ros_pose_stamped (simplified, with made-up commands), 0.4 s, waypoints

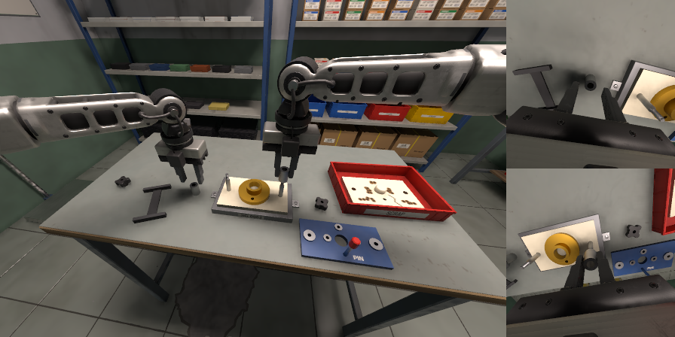R 443 -68 122, 0 0 -100, -11 -99 0, 23. L 476 188 63, 0 0 -100, -11 -99 0, 43. Base. Head 1 40. Camera 125 2 400, 76 2 -64, 2 -100 0
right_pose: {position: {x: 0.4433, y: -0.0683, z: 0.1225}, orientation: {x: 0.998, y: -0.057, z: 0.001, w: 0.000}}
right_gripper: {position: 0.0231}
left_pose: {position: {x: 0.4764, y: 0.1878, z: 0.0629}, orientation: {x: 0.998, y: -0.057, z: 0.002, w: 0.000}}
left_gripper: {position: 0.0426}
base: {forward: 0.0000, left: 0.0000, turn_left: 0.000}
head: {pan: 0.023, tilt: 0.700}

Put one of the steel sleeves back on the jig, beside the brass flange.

right_pose: {position: {x: 0.4433, y: -0.0688, z: 0.0982}, orientation: {x: 0.998, y: -0.058, z: 0.001, w: 0.000}}
right_gripper: {position: 0.0000}
left_pose: {position: {x: 0.4764, y: 0.1879, z: 0.0630}, orientation: {x: 0.998, y: -0.057, z: 0.002, w: 0.000}}
base: {forward: -0.0001, left: 0.0000, turn_left: 0.000}
